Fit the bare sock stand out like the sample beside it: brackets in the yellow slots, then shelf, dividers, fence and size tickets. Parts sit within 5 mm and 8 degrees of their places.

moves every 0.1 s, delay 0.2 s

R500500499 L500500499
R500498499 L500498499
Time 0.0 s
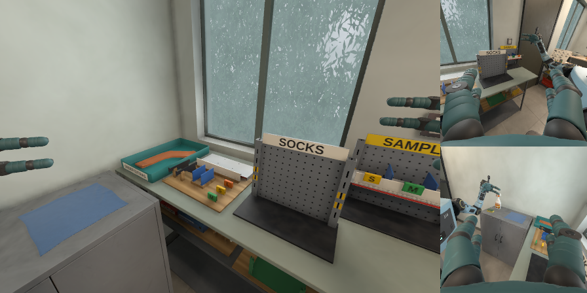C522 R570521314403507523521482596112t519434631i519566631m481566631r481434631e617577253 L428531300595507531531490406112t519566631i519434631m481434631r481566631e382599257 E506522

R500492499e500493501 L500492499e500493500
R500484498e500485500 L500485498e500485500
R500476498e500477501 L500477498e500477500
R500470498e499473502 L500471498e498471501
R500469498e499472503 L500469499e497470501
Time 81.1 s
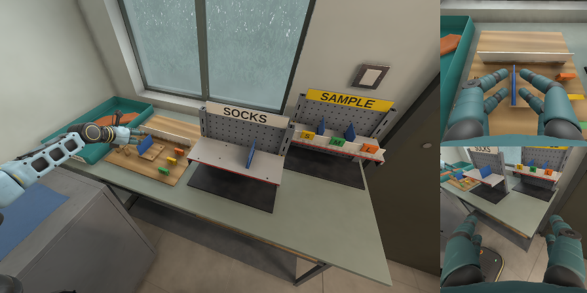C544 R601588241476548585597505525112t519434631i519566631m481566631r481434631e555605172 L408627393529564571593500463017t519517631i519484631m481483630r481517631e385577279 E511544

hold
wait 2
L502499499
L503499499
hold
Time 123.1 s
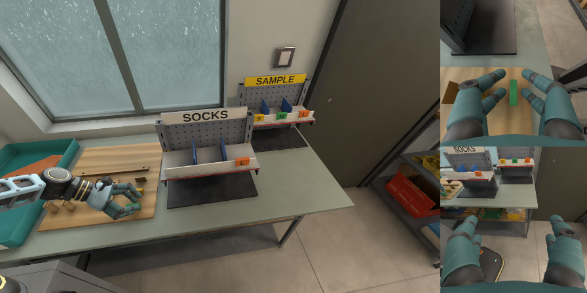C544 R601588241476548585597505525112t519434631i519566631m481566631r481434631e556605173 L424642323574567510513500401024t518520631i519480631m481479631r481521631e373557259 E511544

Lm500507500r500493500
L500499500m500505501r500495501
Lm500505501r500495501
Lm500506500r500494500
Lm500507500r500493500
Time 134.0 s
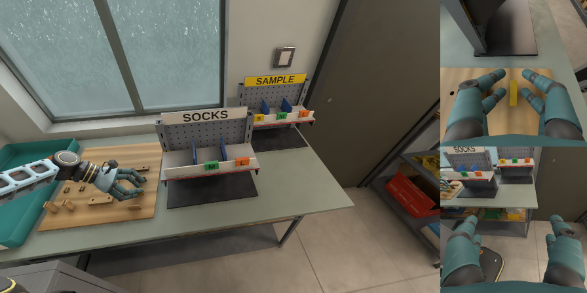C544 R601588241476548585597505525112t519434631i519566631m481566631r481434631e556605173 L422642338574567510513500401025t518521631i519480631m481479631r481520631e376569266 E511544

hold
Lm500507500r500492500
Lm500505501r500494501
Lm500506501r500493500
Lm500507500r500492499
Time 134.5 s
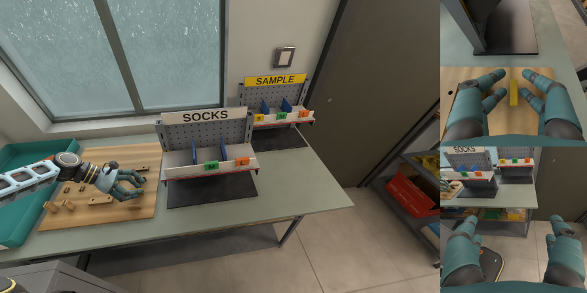C544 R601588241476548585597505525112t519434631i519566631m481566631r481434631e556605173 L422642338574567510513500401025t518521631i519480631m481483631r481516632e376569266 E511544

Lm500508499
Lr500493499
Lm500509498r500491498
Lm500509498r500490498
Lm500510497r500489496
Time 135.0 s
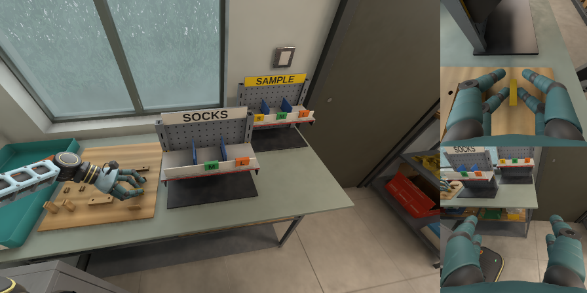C544 R601588241476548585597505525112t519434631i519566631m481566631r481434631e556605173 L422642338574567510513500401025t518521631i519480631m481488633r481511633e376569266 E511544

Lm500512496r500487495
Lm500513495
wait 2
L501490499
L501479500
L504464500
L508453501
L515445503
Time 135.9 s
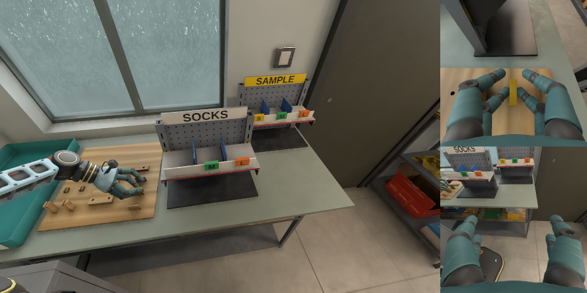C544 R601588241476548585597505525112t519434631i519566631m481566631r481434631e556605173 L422638338574567510513500401025t518521631i519480631m481488633r481511633e375565265 E511544

L520442504
L525442505
L527442505500499499500
L531443505
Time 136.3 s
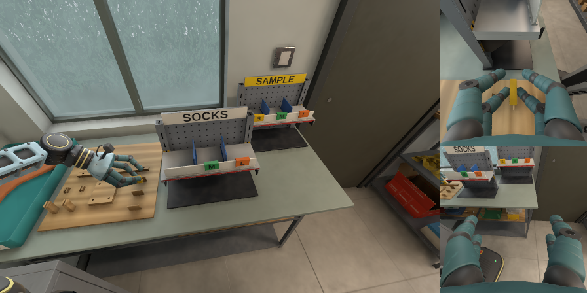C544 R601588241476548585597505525112t519434631i519566631m481566631r481434631e556605173 L427619340573567510514500401025t518521631i519480631m481488633r481511633e374558263 E511544

L534445503501499499500
L541450498
L547457493501499500500
L553470487
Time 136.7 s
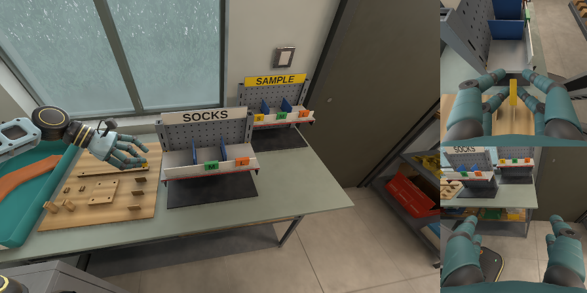C544 R601588241476548585597505525112t519434631i519566631m481566631r481434631e556605173 L438600341573567511515500401025t518521631i519480631m481488633r481511633e374556263 E511544

L556483482
L554499482501499499500
L548510485e506514513
L533518494
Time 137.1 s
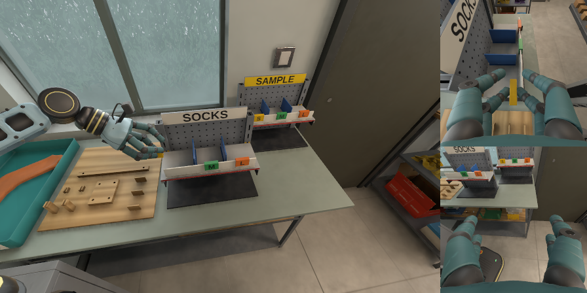C544 R601588241476548585597505525112t519434631i519566631m481566631r481434631e555605173 L456590337573568512516501401025t518521631i519480631m481488633r481511633e375560267 E511544

L518520501
L506516504
hold
L500502500
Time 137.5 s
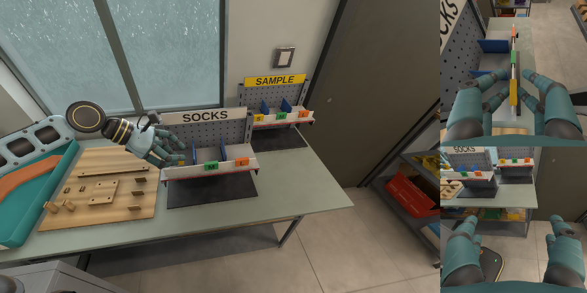C544 R601588241476548585597505525112t519434631i519566631m481566631r481434631e555605173 L466596335573567513516502401025t518521631i519480631m481488633r481511633e377565270 E511544

hold
hold
hold
hold
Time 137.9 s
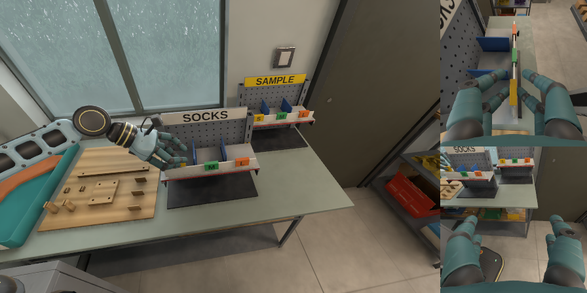C544 R601588241476548585597505525112t519434631i519566631m481566631r481434631e555605173 L466597336573567513516502401025t518521631i519480631m481488633r481511633e377565270 E511544

L500502499
L500504498501499499500
L500506498
L500506498
L500506499
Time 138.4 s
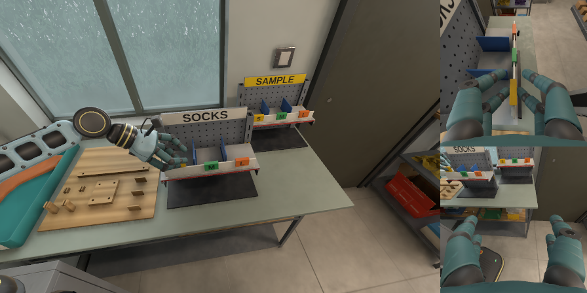C544 R601588241476548585597505525112t519434631i519566631m481566631r481434631e555605173 L466598335574566514517502402025t518521631i519480631m481488633r481511633e377565269 E511544

L500506500
L500507500
L500507500
L500507499
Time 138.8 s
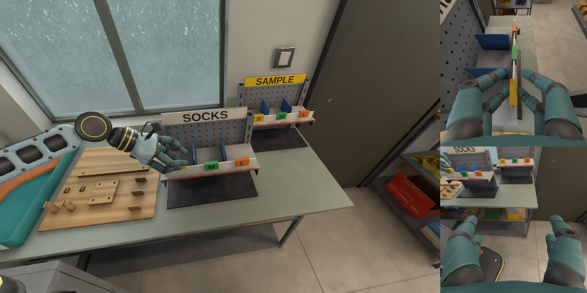C544 R601588241476548585597505525112t519434631i519566631m481566631r481434631e555605173 L466601335574566515517502402025t518521631i519480631m481488633r481511633e377565269 E511544

L500506499
L500506499
L500506500
L500506500
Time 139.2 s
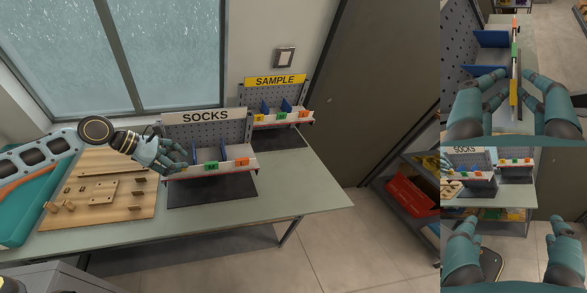C544 R601588241476548585597505525112t519434631i519566631m481566631r481434631e555605173 L466603335574566515517502402025t518521631i519480631m481488633r481511633e377566269 E511544

L500506500
hold
hold
hold
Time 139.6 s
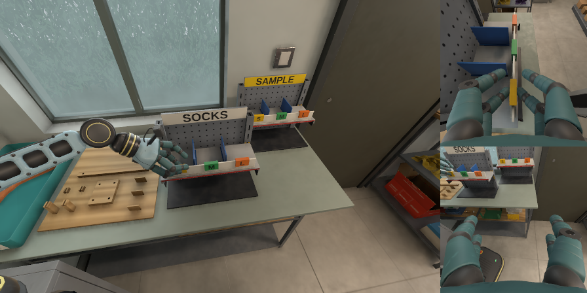C544 R601588241476548585597505525112t519434631i519566631m481566631r481434631e555605173 L466605335574566514517502402025t518521631i519480631m481488633r481511633e377566269 E511544

Lm500503499r500497499
L501499499m500501500r500499500
L501491498t500501500i500499500m500499500r500501500
L500482498t500504500i500496500m500497500r500503500
L493471496500498500500t500503500i500497500m500497499r500503499
L485465495500495500500t500499500i500501500
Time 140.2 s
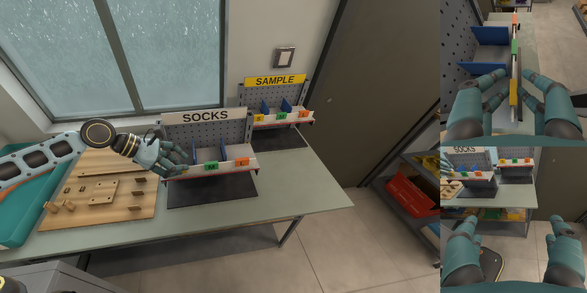C544 R601588241476548585597505525112t519434631i519566631m481566631r481434631e555605173 L466604335574566515517502402026t518521631i519479631m481486633r481513633e377565269 E511544

L471469495500491500500m500492499r500509499
L460476495500487499500m500494499r500507499
L452483496500485499500t500499500m500496499r500505499e493446454
L450486496500484499500r500501499
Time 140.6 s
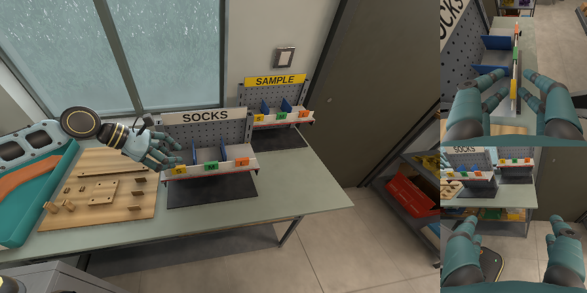C544 R601588241476548585597505525112t519434631i519566631m481566631r481434631e555605173 L460593334572566520524503403027t518522631i519479631m481481632r481519632e373553260 E511544

L450488496500484500500m500500499
L451489497500484500500
L452490497500485500500
L453490498500485500500
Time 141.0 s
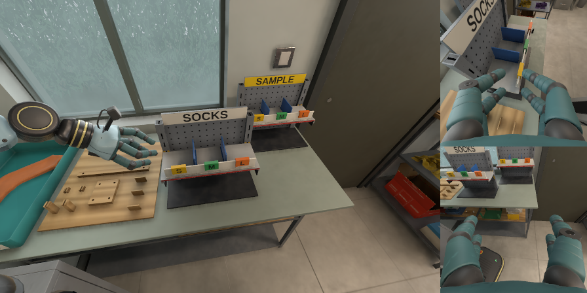C544 R601588241476547585597505525112t519434631i519566631m481566631r481434631e555605173 L442588333568565534542502410025t518521631i519479631m481479631r481521631e373538245 E511544

L461492497500488500500e505492473
L471494498500491500500e502500480
L484497499499495500500e500504489
hold
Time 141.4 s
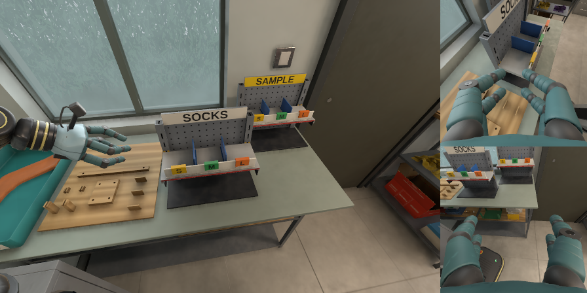C544 R601588241476547585597505525112t519434631i519566631m481566631r481434631e555605173 L427585332562565545557502418025t518521631i519479631m481479631r481521631e375534235 E511544

hold
hold
hold
hold
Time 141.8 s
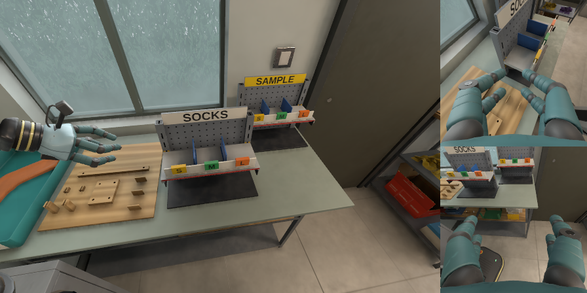C544 R601588241476548585597505525112t519434631i519566631m481566631r481434631e556605173 L424584332560565546560502420025t518521631i519479631m481479631r481521631e375535233 E511544

hold
hold
hold
hold
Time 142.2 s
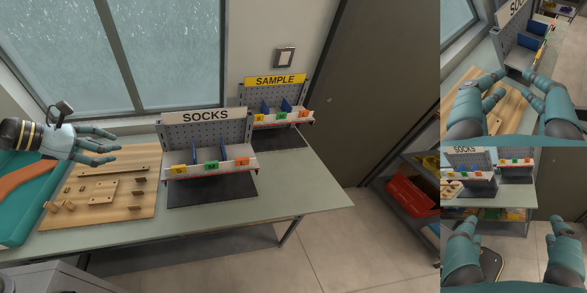C544 R601588241476548585597505525112t519434631i519566631m481566631r481434631e556605173 L424584332560565546560502420025t518521631i519479631m481479631r481521631e375535234 E511544

hold
hold
hold
hold
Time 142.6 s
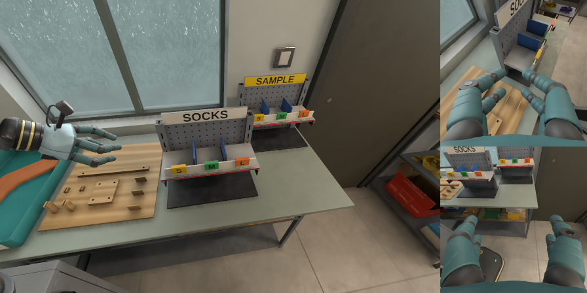C544 R601588241476548585597505525112t519434631i519566631m481566631r481434631e556605173 L424584332560565546560502420025t518521631i519479631m481479631r481521631e375535234 E511544

done
